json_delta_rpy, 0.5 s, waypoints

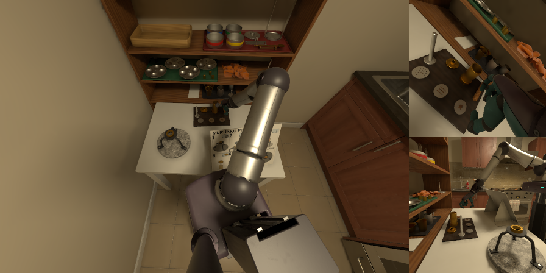R 626 -221 122, 0 0 -100, 99 -11 0, 32, tips 16 15 107, 16 79 108, 6 43 74, -10 40 66, -21 39 60. Base. Camera 8 131 904, 49 -16 -86, -31 -95 0

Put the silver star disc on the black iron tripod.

{"arm": {"position": {"x": -0.2, "y": 0.9, "z": -77.1}, "thumb": {"thumb_x": -0.1, "thumb_y": -0.2, "thumb_z": 0.0}, "index": {"index_x": 0.0, "index_y": 0.2, "index_z": 0.0}, "middle": {"middle_x": 0.0, "middle_y": 0.0, "middle_z": 0.1}, "ring": {"ring_x": -0.1, "ring_y": 0.0, "ring_z": 0.1}, "little": {"little_x": 0.1, "little_y": 0.0, "little_z": -0.3}}}
